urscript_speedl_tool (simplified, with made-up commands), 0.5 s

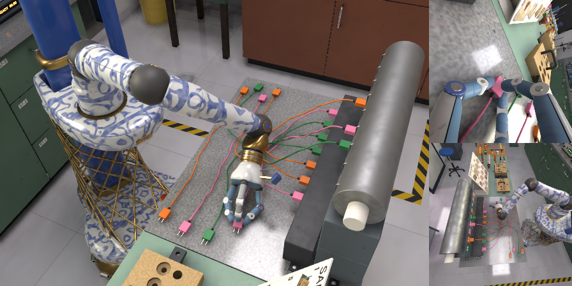R 8 934 604, -25 49 -83, -90 -44 1, 16, tips 0 -19 146, 8 5 142, -15 12 145. Base. Camera 1754, -4 73 68, 100 6 0

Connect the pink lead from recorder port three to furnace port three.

speedl(in_tool([0.019, 0.019, -0.024, 0.03, 0.02, -0.02]), a=5)
rq_move(252)
set_thumb([0.000, 0.000, 0.000])
set_index([0.000, 0.000, 0.000])
set_middle([-0.003, -0.001, 0.001])
set_base([0.000, 0.000, 0.000])
